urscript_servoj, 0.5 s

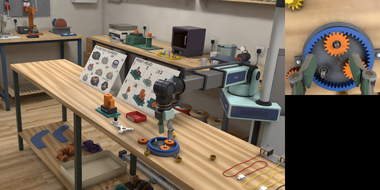R joints -52 93 150 147 2 -102 11, 493 569 72, -11 -10 -99, -65 76 0, 53. Torso joints 613. Base. Camera 504 1917 707, 8 -94 -32, -99 -10 5
servoj([-0.9015, 1.6285, 0.150, 0.147, 0.0273, -1.7801, 0.1977])
rq_move(114)
set_torso([0.613])
set_base([0.000, 0.000, 0.0000])

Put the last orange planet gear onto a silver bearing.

servoj([-0.7801, 1.6298, 0.170, 0.168, 0.0812, -1.7617, 0.5692])
rq_move(90)
